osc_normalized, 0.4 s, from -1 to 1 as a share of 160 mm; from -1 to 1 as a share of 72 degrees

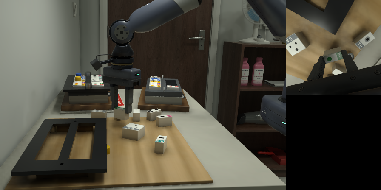R 634 -33 64, 0 0 -100, 73 -69 0, 44. Base. Camera 664 823 308, -11 -97 -23, -99 10 2

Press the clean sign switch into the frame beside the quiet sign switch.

[-0.127, -0.143, 0.512, -0.001, 0.000, -0.194, 0.39, 0.000, 0.000, 0.000]
